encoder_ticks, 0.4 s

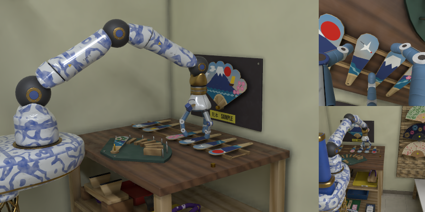R joints 17 51 0 68 0 60 -103, 618 -174 65, 0 0 -100, 8 100 0, 81, tips 0 -48 147, 42 24 147, -42 24 147. Torso joints 524. Base. Camera -391 -1358 473, 56 80 -19, 82 -58 -3
2243,2632,2046,2827,2050,2732,876,81,0,-48,147,42,24,147,-42,24,147,524,0,0,2048

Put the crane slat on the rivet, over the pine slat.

2240,2699,2045,2757,2046,2731,882,72,0,-44,147,37,22,147,-36,21,147,524,0,0,2048
